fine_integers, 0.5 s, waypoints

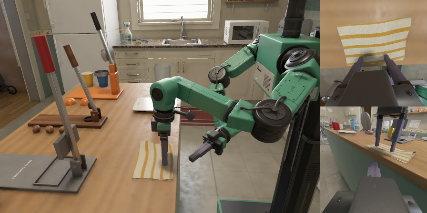R 409 262 -12, 70 69 -18, 71 -71 0, 0. L 503 300 25, 0 0 -100, 4 -100 0, 64. Camera 445 932 485, 10 -91 -41, -99 -10 -2
40941,26158,-1191,-19339,-8011,-16206,0,50342,30048,2495,-31406,-594,65,6436

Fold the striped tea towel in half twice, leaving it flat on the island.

41274,26369,-1266,-19367,-8026,-16182,22,50334,30030,2494,-31404,-595,68,6436
